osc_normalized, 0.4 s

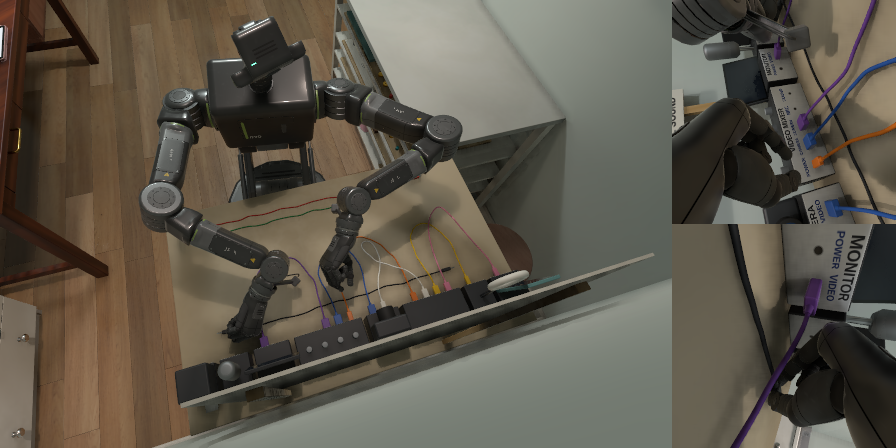R 679 -147 12, 5 -78 -63, 100 6 1, 0, tips 15 36 125, 15 59 127, 6 44 75, -10 40 66, -22 39 60. L 620 159 90, 72 31 -63, -39 92 0, 4, tips 15 -33 124, 15 -61 125, 6 -43 74, -10 -40 66, -21 -39 60. Base. Camera 863 45 997, -42 12 -90, 15 99 6

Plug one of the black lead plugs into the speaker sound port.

[-0.003, -0.002, -0.001, -0.002, 0.006, 0.002, 1.00, 0.012, 0.064, -0.026, 0.014, -0.058, -0.029, 0.000, 0.001, -0.024, 0.000, 0.000, -0.019, 0.003, 0.003, -0.023, 0.000, 0.000, 0.000, 0.000, 0.000, 0.000, 0.92, 0.000, 0.000, 0.000, 0.000, 0.000, 0.000, 0.000, 0.000, 0.000, 0.000, 0.000, 0.000, 0.000, 0.000, 0.000, 0.000, 0.000, 0.000]
